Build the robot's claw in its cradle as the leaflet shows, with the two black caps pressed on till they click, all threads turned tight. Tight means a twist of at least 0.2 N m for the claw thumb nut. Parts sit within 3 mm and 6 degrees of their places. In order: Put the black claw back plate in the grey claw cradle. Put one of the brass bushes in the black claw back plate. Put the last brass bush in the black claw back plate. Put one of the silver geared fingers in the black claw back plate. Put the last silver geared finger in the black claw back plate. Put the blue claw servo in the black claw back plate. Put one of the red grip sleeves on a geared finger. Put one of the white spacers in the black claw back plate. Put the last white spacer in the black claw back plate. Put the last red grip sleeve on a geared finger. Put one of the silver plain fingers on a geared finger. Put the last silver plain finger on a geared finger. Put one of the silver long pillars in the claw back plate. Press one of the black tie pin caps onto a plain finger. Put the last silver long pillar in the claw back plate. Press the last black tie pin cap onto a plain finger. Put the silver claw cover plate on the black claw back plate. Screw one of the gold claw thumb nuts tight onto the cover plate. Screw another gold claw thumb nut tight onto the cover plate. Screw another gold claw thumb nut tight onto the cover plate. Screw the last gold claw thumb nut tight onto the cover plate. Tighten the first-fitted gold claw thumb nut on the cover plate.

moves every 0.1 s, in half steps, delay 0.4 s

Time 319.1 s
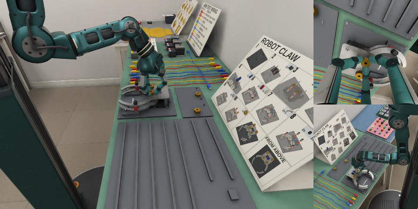C536 R488598402499600501402499518018t500483651i515508651m485509651e415539370

R502498501499594502500t500509496i488493494m513493493
R502498501499552502500t500502499i498499499m502499499
R500498500500500503500t500499500i501500500m499500500
R500498500502444501500t500499500i501501500m499501500
R500500500500404500500t500498500i501501500m499501500
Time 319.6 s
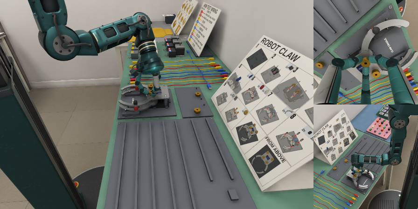C536 R488598402501600500462500593018t500483651i515509651m485509651e428541377

R497500500500390500500m498501500
R497500500500388500500t500499499i501500499
R500500500503388500500
R500500500503392500500t500498501i498499501m503498501
R498500499501400498500t500504499i494496498m507496497
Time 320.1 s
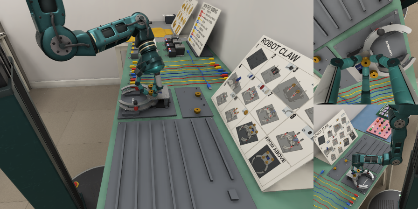C536 R489598402499600500434500575024t500480652i518510652m482510652e426541376

R500500500501410498500t500516493i480489489m520488488
R502500501502440497500t500527485i469482476m532482475
Rt500528484i469482475m531482475
hold
R502498501502500501500m529483477
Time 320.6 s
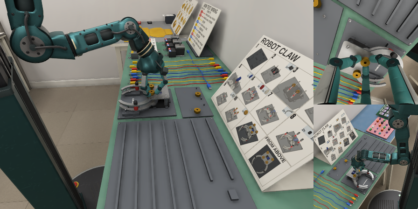C536 R488598402499600499401499489021t500479651i515509651m484509651e414539370

Rt500526485m529483478
Ri470482477
hold
R502498501500510500500t500525485i470483477m528484478
R500498500500542500500
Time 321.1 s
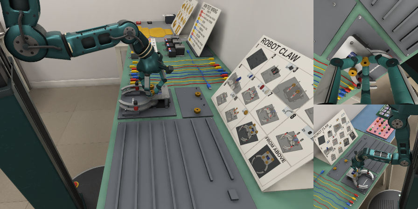C536 R488599402499600500404499471018t500481651i515508650m486508650e411539371

R500498500500574500500m528484479
R502498501500594500500
R503498500500604500500
R503498500500610500500
R501498498499612502500
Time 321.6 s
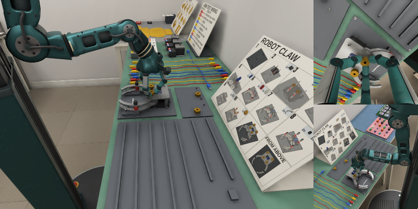C536 R488599402499600500401499490018t500481651i514508650m487508650e412539370

R501498498499612502500
R501498498499610502500t500523487i473484481m525486482
R501498498499580502500t500511495i487492493m512493493
Rt500499500i499500500m500500501
R501498498499476502500t500499500i501500500m499500500
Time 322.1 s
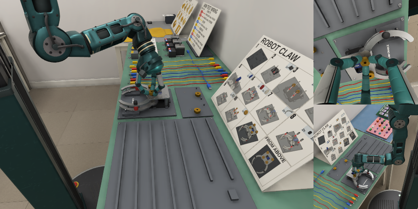C536 R489598402500600501435499576018t500481651i514508650m486508650e423541374

R501498498500426500500t500499500m499501500
R500500497500396500500t500499500i499500499m499500499
R500500497500388500500
R498500499500388500500
R498500499500388500500t500499501i501501500m497502501
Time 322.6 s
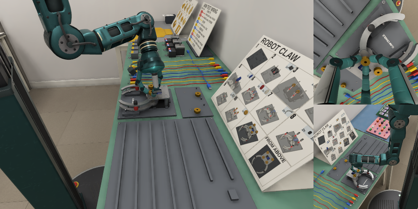C536 R489598402500600500460500592022t500479651i517510652m485509651e430541379

R498502499500394500500t500502501i502501501m497502502
R498502499503404500500t500503501
R499500502503420500500t500504501
R500498503502454497500t500505498i493496497m508495497
R502500501501494498500t500514493i481489491m519489490
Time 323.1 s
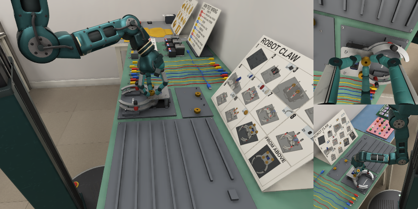C536 R489598402499600499401499516026t500478652i518511651m482510651e417540370

R498502499500540500500t500520489i473484484m527484483
R498500499500572500500t500513494i482490491m517490491
R500500500500594500500t500511495i485491493m514492493
R500500500500606500500t500513494i484490491m516491491
R500500500500610500500t500514493i482489490m517490490
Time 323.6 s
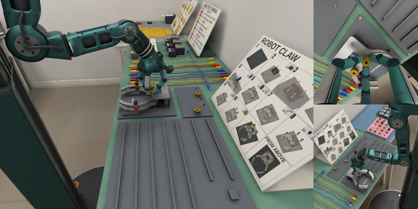C536 R489598402500600500403500476019t500483651i517510651m485509651e411539371

R502500501500612500500i483489490
R500500503500612500500t500513494i483490491m516490491
R500500503500610500500t500511495i485491492m514491492
R502498501499580502500t500505498i493496497m507496497
Rt500500499i500500501m499500500
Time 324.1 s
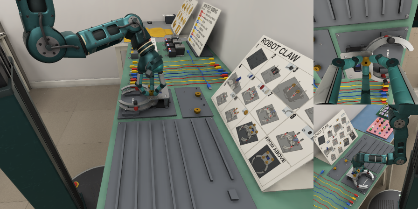C536 R489598402500600500420500561019t500483652i516509651m485509651e420540372

R502500501502476501500t500499500i501500500
R500500500502424501500t500498500i501500500m499501500
R498500499500396500500t500498500i501501499m498501500
R498500499500388500500t500498500i502501499m497502500
R499500502500388500500
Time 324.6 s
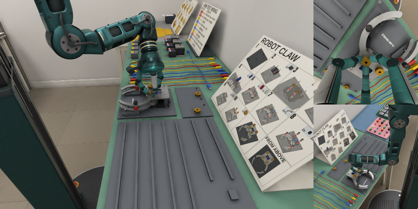C536 R489598402500600500472500596022t500481652i518510653m484509652e431541380

R500500500501388498500t500500501i500500501m499500501
R500500500501396498500t500503501i497499501m503498501
R498500499501404498500
R499500502501420498500t500502499i498499499m502499499
R500500503501454498500t500507497i492496496m508496496
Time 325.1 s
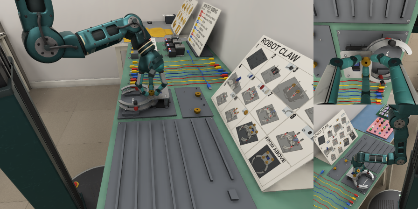C536 R489598402499600499406499534027t500479652i520511652m481511652e420540372

R502500501501494498500t500511495i488493494m512493493
R500500500503540500500t500509496m510494495
R498500499502574501500i489494495
R500500500500594500500
R502498501500606500500t500509496i488493494m511494494
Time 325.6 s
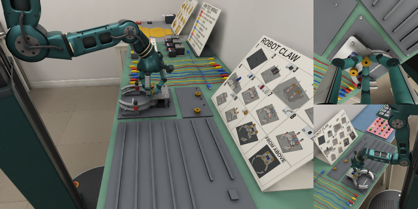C536 R489598402500600499405500470021t500482652i517510652m484509652e412539371

R502498501500610500500t500510496i487493494m513493494
R502500501500612500500
R502498501500612500500t500504498i494497497m506497497
R502498501500612500500t500499500i500500499m499500500
R502500501499580502500t500499500i501500500m499501500
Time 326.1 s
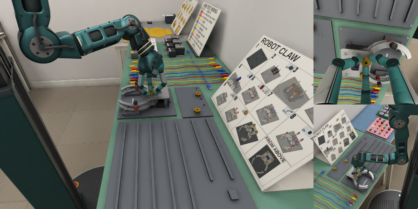C536 R489598402500600500410500543020t500483652i516509652m484509652e418540370

R502500501499536502500t500498500i501501500m498501500
Rt500498500i501501500m498501500
Rt500497500i502501500m497502500
hold
R499500502502486501500t500498500
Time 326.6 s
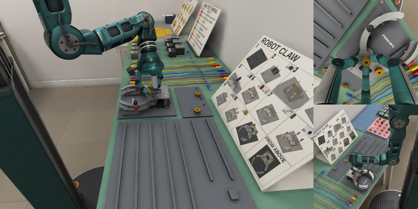C536 R489598402501600500473500596023t500481652i519511652m483510652e430541379

R499500502502446501500t500498500
R498500499500410500500m499501500
R498500499498392499500
R498500499500388500500t500499500
R498500499501386498500
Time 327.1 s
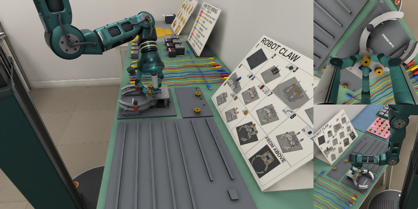C536 R489598402500600501466500594029t500477652i521512652m480511652e431541379

R500500500501392498500t500504500i497498500m503498500
R500500500501400498500t500505500i496498500
R502498501501408498500t500505500i496498500m503498500
R500498503501436498500t500501499i498499499
Rt500508497i490494495m510494496
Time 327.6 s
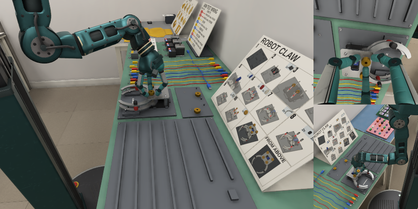C536 R488598402499600500403499525031t500476652i521512652m479512652e418540371

R499500502501518498500t500514493i481489489m517490490
R500500500500558500500t500512494
R500500500500582500500t500510495i483490491m513492492
R500500500500598500500t500511495
R500500500500608500500t500513494i480488489m516491491
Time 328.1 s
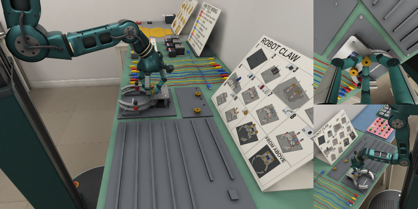C536 R489598403500600500404500471020t500483651i518510652m485509651e412539371

R499498502500612500500t500515493i478487487m518490489
R499498502498614499500t500516492i477487486m519489488
R499500502499612502500
R499498502499602502500t500511495i484491492m513492493
R499498502499562502500t500503499i495497498m504498498
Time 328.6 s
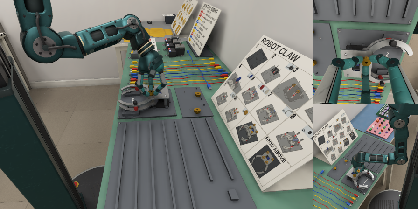C536 R489598402500600501413500550019t500483651i517510652m485508651e419540371

R499500502499512502500t500499500i501500500m499500500
R499500502499454502500t500499500m499501500
R497500500500412500500t500498500i501501500m498501500
R497500500500392500500i502501500m498501500
R498500499500388500500t500499499
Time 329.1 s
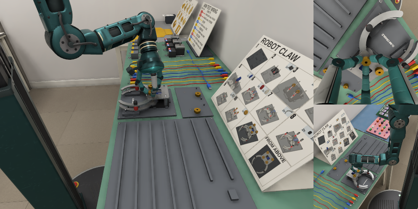C536 R489598402501600500473500596020t500482652i518510652m485509651e431541379

R500500500500388500500t500499499
R500500500500392500500t500502500i497498500m500500501
R498500499500400500500t500502501i496498500m502499501
R498500499501406498500t500502501i496498500m502499501
R502500501501434498500t500504498i493496496m507496497
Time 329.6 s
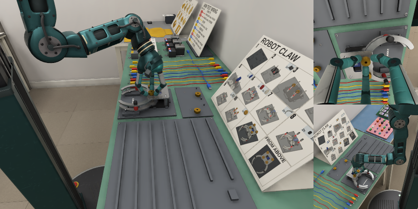C536 R488598402500600500411500545026t500479651i520511652m483510651e421540372

R502498501501470498500t500515492i480489488m518489488
R502498501501514498500t500521488i472484480m526485481
R500498500502556501500t500514493i480488488m517490490
R500498500502582501500t500512494i483490490m513492492
R503498500501598498500t500514493i481489489m515492491
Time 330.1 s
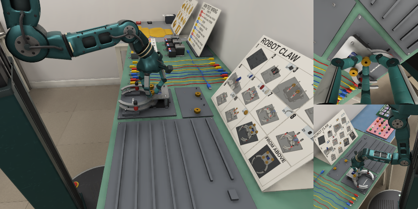C536 R488598403500600499404500471021t500481652i517510652m485509652e412539370

R503498500498608499500t500516492i479487487m518490489
R502498501500612500500t500518490i476486484m520488486
R502498501500612500500t500519489i475485483m521488485
R500498500500612500500i475485483m521488486
R499496502500602500500t500514493i482489489m515491491
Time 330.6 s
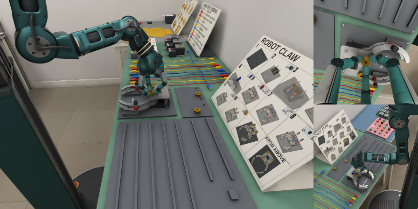C536 R488599402500600500405500531019t500482651i516509651m486508650e416540370

R500498500499560502500t500504499i494497498m505497498
R498498499499510502500t500499500i501500500m499500500
R497498500500454500500t500499500i501501500m499501500
R497500500500410500500t500498499i501501499m499501499
R498500499499392502500
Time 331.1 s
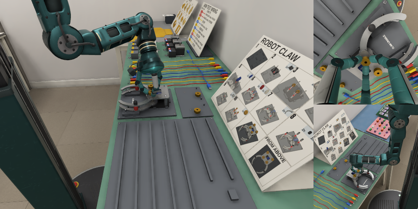C536 R489599403501600500471500596019t500482651i516509651m486508650e430541379

R498500499500388500500
R500500500500388500500
R500500500500390500500t500500502i500500501m499501502
R498500499501398498500t500501502i498499501m500500502
R498500499503406500500t500502501
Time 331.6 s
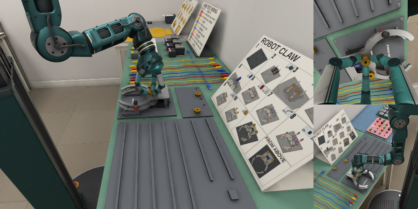C536 R489598403500600499422500562024t500479651i519511651m484509650e424541374

R502500501501434498500t500501500i500500501m499500500
R503498502501468498500t500513494i485491492m516491492
R500500503501492498500t500522488i473484482m527485482
Rt500519490i474485483m524486484
R500498500t500513494i480489488m517490490
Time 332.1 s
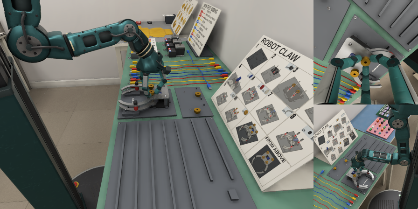C536 R488599402499600499403499476024t500479653i518510652m484510652e412539370

Rt500511495i482490490m514492492
R501498498500508500500i483490490
R501500498502538501500t500511495i484490491m513493493
R501500498502570501500t500510495i484491491
R501498498500592500500m512493493
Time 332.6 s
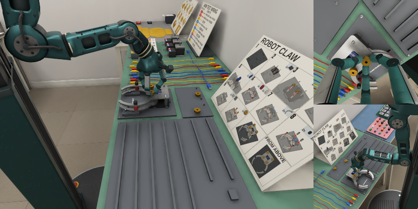C536 R488599403500600500405500469019t500482651i517510652m486508651e411539370

R500500500498604499500t500512495i483490491m514492492
R500500500500610500500t500514493i482489489m516491490
R500498500500612500500t500515493i480488488m518490489
R500498500500612500500i480488488
R499498502500610500500t500514493i481489489m516491490
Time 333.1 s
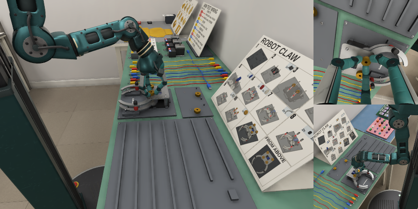C536 R488599402500600500402500521019t500482651i517510652m486508651e415539369

R498498499500582503500t500507497i491494496m508496496
R501498496500538503500t500500499i500500501m499500500
R501498496500482503500t500499500i501500500
R500498497502430501500t500498500i501500499m499501500
R500500497500398500500t500497500i501500498m499501499
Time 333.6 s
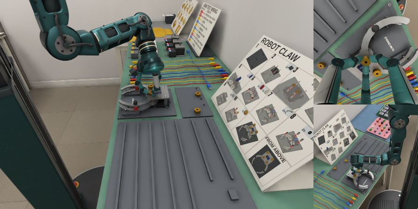C536 R489599402501600500465500594019t500482651i517510652m487508651e428541378

R500500497500388500500i501501499m499501499
R498500499501386498500
R498500499501388498500t500498501i502501501m497501501
R498500499501394498500t500502501i498499501
R500500500502404497500t500503501
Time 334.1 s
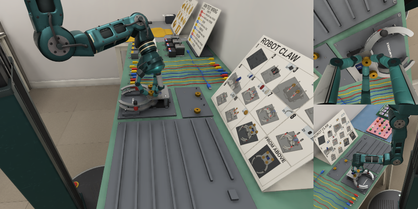C536 R489598402499600500428499570025t500479651i519511652m483510651e425541375

R500498503502422497500t500504500i496498500
R500498503501456496500t500503499i496498498m504498499
R500498503501488498500t500511495i486492493m515491493
R499500502500530500500t500518491i478487486m524486486
R499500502500566500500t500514493i482490490m517490490
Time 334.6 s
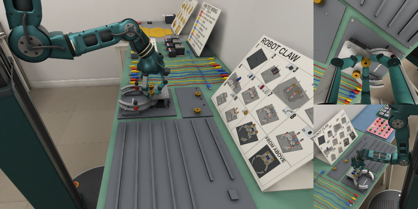C536 R489599402499600500401499484026t500480652i519511653m480511652e413539370

R499500502500588500500
R500498503500602500500t500515493i481489489m518490490
R500498503500610500500t500516491i479488487m519489488
R500500503500612500500t500517491m520488488
R502498501500612500500
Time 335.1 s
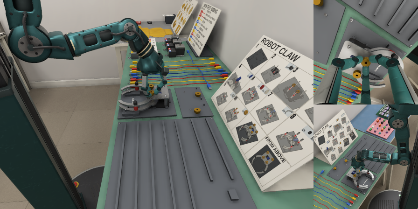C536 R488599402500600500400500502019t500483651i516509651m485509651e413539370

R502498501500614500500t500516492
R502498501499592502500t500509496i488493494m511493494
R503498500499550502500t500501500i499499500m501499500
R503498500499496502500t500499500i501500500m499500500
R500500500500440500500t500499500i501501500m499501500
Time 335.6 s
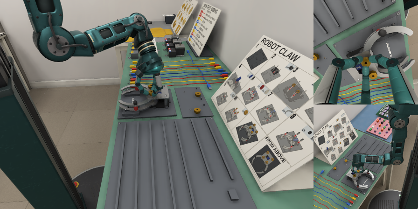C536 R488599402500600501446499584019t500483651i516509651m485509651e425541375

R500500500500402500500t500498499i501500499m499501499
R498500499498390499500m498501499
R498500499498388499500
R498500499501388498500t500499500i501500500
R501498498503394500500t500502501i498499501m501499501
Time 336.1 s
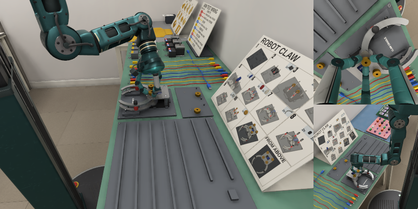C536 R489599402500600501448499586023t500481652i518510652m483510652e429541378

R501500498501402498500m501500502
R500500500501412498500
R499500502501442498500t500499500i501500500
R500498503501480498500t500510495i488493493m512493493
R499500502500528500500t500520489i476486484m524486484
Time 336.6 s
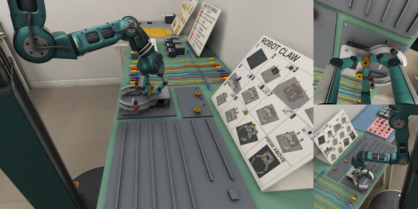C536 R489598402499600500400499504025t500480652i518510652m481511651e415539370

R498500499500566500500t500516492i479488488m519489488
R500498500500590500500t500516492i480488488m518489489
R502498501500602500500t500518491i478487486m521488487
R502498501500608500500t500520489i475486483m523486484
R502498501500612500500t500521489i474485482m524486484
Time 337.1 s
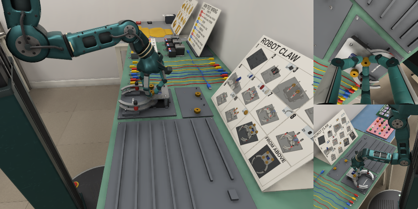C536 R488599402499600500401499485019t500483651i515509651m485509651e412539370

R502498501500612500500t500512494i485491491m514492492
R502498501500612500500t500501500i498499500m501499500
R502498501499592502500t500499500i501500500m499500500
R502498501499550502500t500498500i501501500m499501500
Rt500498499i501501499m499501499
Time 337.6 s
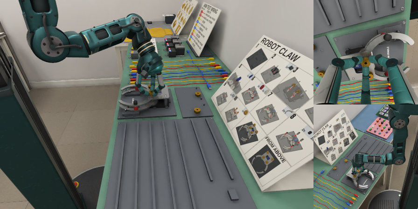C536 R488599402500600501430499571018t500483651i515509651m484509651e422541373

hold
hold
R500500500499454502500
R500500500500410500500
R498500499500390500500
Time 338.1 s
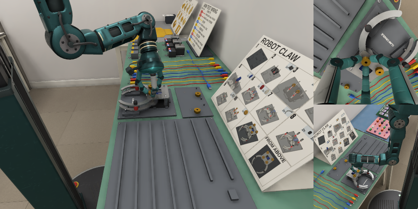C536 R489598402501600500475500597024t500480651i518510651m483510651e431541379

R498500499500390500500
R498500499501388498500
R500500500501390498500t500499502i500500501m499501502
R500500500501398498500t500501502i498499501m500500502
R500500500501406498500t500502501i498499501m501499501
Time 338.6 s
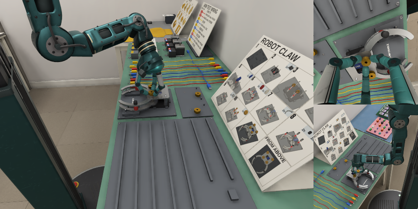C536 R489598402499600500423499564025t500480651i518511651m482510650e424541375

R500500500501430498500t500501500i500500501m501499500
R502500501501466498500t500512495i486492493m515492493
R500500500500508500500t500522488i473484482m527485483
R500500497500552503500t500519490i476486484m523487485
R501500498500580500500t500513493i482490489m516491490
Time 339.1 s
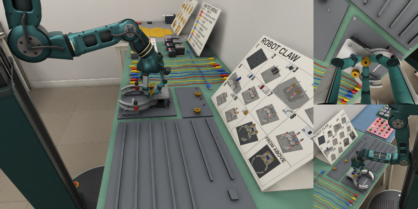C536 R488599402499600500402499478024t500480652i517510652m482510652e413539370

R500500500498598499500t500512494i484491490m515491491
R500498500498608499500t500513494i483490490m517490490
R502498501500612500500t500515493i481489489m518490489
R502500501500612500500t500515492i481489488
R502500501499612502500
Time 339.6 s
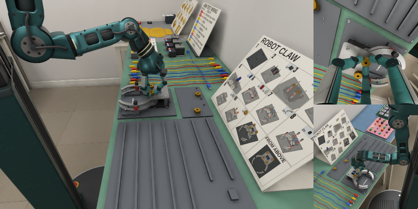C536 R488599402499600500401499511018t500483651i515509651m485509651e414539370

R502498501499604502500t500511495i486492492m513492493
R500498500499566502500t500504499i495497498m505497498
R500498500499518502500t500499500i501500500m499500500
R500500500502458501500t500499500
R500500500502412501500t500498500i501501500m499501500
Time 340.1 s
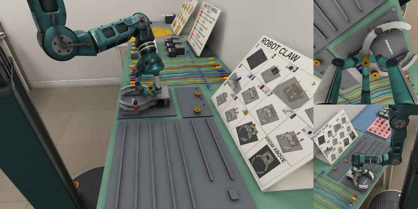C536 R489599402500600500456500590018t500483651i516509652m485509651e427541377

R498500499500392500500t500498500i501501500m498501500
R498500499500388500500t500498499i501501499m498501499
R499500502503388500500m498501499
R500500500503390500500t500502501i498499500m501500501
R498500499501398498500
